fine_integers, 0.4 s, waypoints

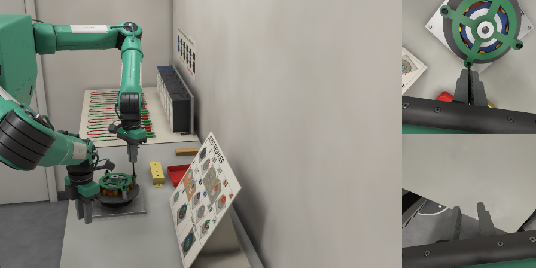R 348 -239 121, -1 1 -100, 70 -72 -1, 26. L 464 90 155, 0 0 -100, -68 73 0, 5. Base. Camera 609 -1414 843, 6 93 -37, 100 -6 1
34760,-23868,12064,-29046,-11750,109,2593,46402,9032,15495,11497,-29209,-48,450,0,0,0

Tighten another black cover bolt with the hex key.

34766,-23888,12051,-29043,-11748,104,2593,46644,8988,15455,23826,-20462,22,34,2,3,3
